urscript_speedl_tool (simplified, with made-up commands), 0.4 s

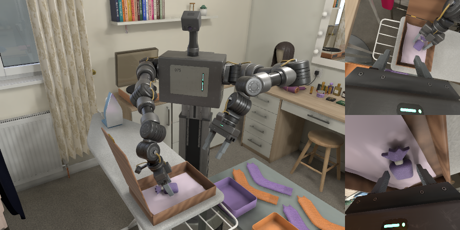R -13 772 894, 40 91 5, -14 0 99, 72. L 153 571 863, -48 82 -32, -55 0 83, 65. Base. Camera 1680, 0 43 90, 100 0 0

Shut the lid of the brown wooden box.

right: speedl(in_tool([-0.017, -0.001, -0.038, 0.00, 0.00, 0.00]), a=5)
right: rq_move(87)
left: speedl(in_tool([0.047, 0.014, 0.004, 0.00, 0.06, 0.00]), a=5)
left: rq_move(104)
set_base([0.000, 0.000, 0.000])
